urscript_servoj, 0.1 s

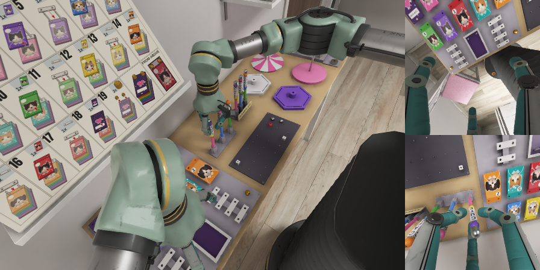R joints 89 12 -91 66 -119 101 155, 597 -34 149, 0 10 -100, 67 74 7, 25, tips 0 -20 147, 18 10 147, -18 10 147. L joints 108 55 -96 118 -114 114 -65, 420 270 257, 0 0 -100, 0 -100 0, 142, tips 0 82 147, 71 -41 147, -71 -41 147. Torso joints 343. Camera 282 303 699, 45 -42 -79, -79 -59 -14
servoj([1.5500, 0.2152, -1.5796, 1.1581, -2.0794, 1.7669, 2.6976]) # right
rq_move(211) # right
set_thumb([0.000, -0.020, 0.147]) # right
set_index([0.018, 0.010, 0.147]) # right
set_middle([-0.018, 0.010, 0.147]) # right
servoj([1.8935, 0.9685, -1.6729, 2.0594, -1.9954, 1.9959, -1.1417]) # left
rq_move(0) # left
set_thumb([0.000, 0.082, 0.147]) # left
set_index([0.071, -0.041, 0.147]) # left
set_middle([-0.071, -0.041, 0.147]) # left
set_torso([0.343])

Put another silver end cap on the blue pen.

servoj([1.6119, 0.1866, -1.6080, 1.1378, -2.0735, 1.8325, 2.6767]) # right
set_thumb([0.000, -0.021, 0.147]) # right
set_index([0.017, 0.009, 0.147]) # right
set_middle([-0.017, 0.010, 0.147]) # right
servoj([1.8936, 0.9695, -1.6729, 2.0600, -1.9954, 1.9957, -1.1420]) # left
